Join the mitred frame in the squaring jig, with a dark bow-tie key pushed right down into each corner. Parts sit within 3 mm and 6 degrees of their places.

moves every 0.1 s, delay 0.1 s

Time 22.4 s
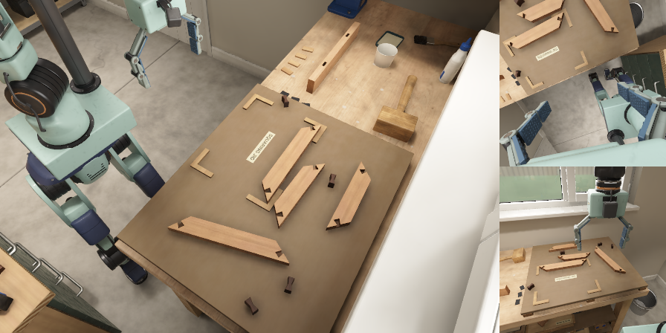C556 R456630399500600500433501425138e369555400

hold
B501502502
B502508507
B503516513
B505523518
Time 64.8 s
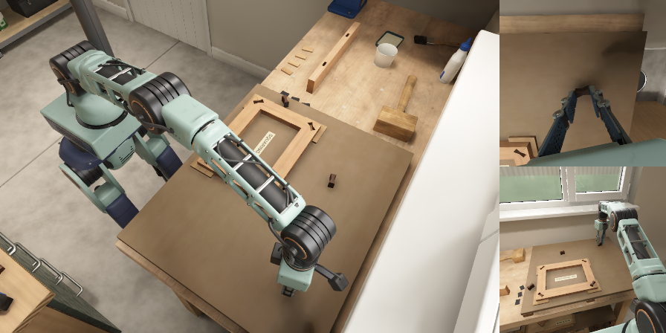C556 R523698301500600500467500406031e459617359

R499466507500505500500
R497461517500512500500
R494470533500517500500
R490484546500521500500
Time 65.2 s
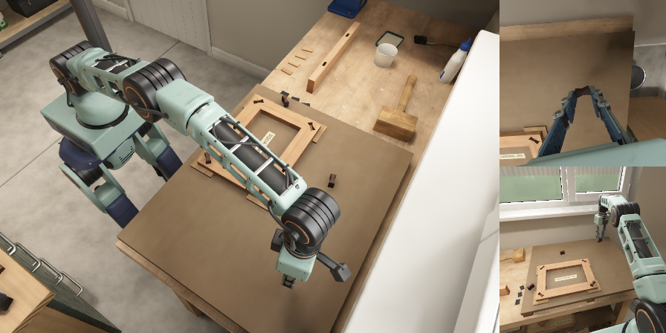C556 R523684306500600500456500410031e456603366

R488494554500523500500
R487497558500525501500
R487500561501526501500
R487501560501525501500
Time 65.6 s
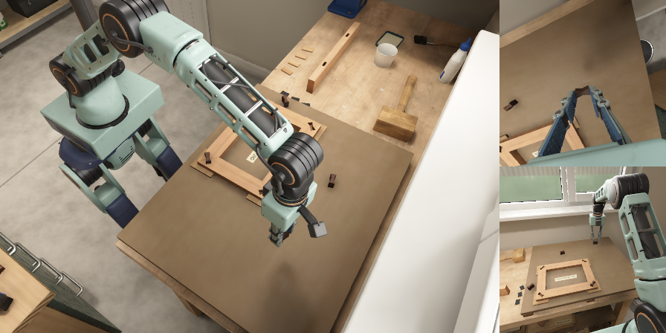C556 R517681330501600499427500432031e451582384

R486503559501525501500
R487505556501524501500
R490511546501521501500
R493518535501518500500
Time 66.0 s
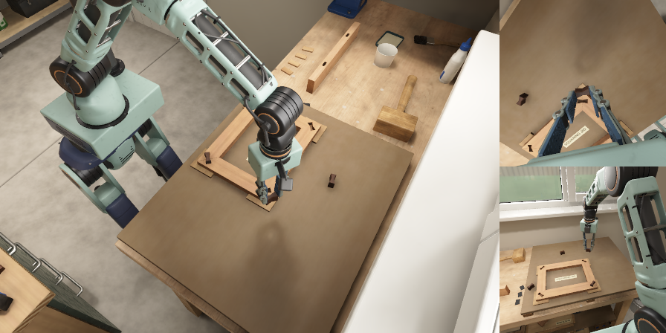C556 R512683355501600500407500462031e446573398

R496519520500513500500
R498517509500509500500
R500511502
R499505500501502500500
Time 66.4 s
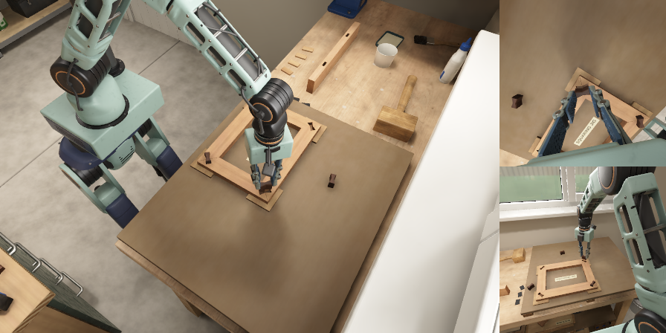C556 R510691362500600499402500480031e447574400

hold
R500499500500500500500
hold
R501501500
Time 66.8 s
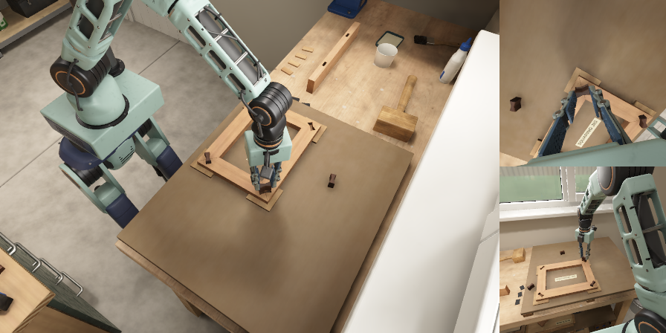C556 R510691362500600500402500481031e447574400

R500504500
R500505500
R500505500
R500505500
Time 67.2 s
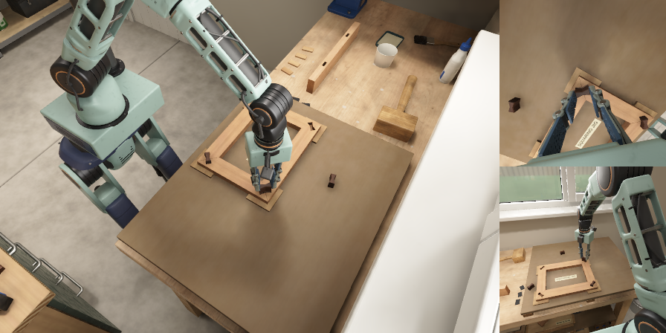C556 R510693362500600500402500480031e448574400

R500505500
R500505500
R500506500
R500508500
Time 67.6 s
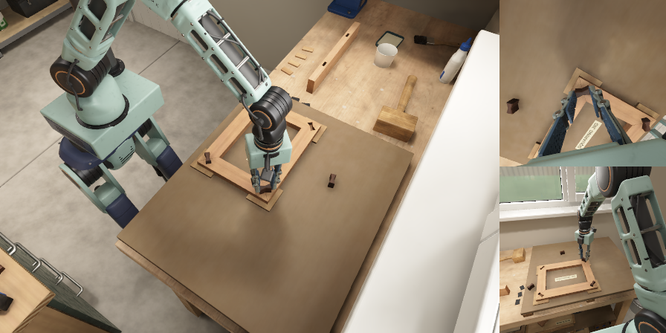C556 R510694362501600500402501480031e449575400

R500509500
R500509500
R500511500
R500512500
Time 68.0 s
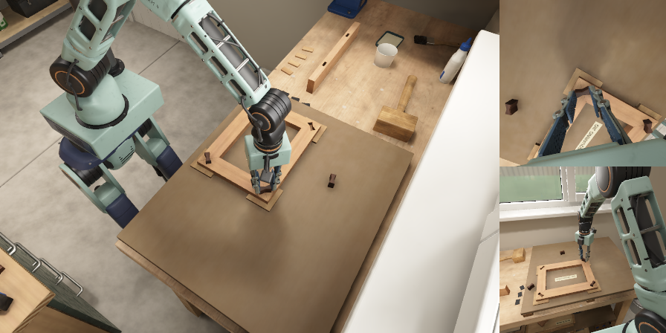C556 R510695362501600500402501480031e449575399

R500512500
R500511500
R500509500
hold
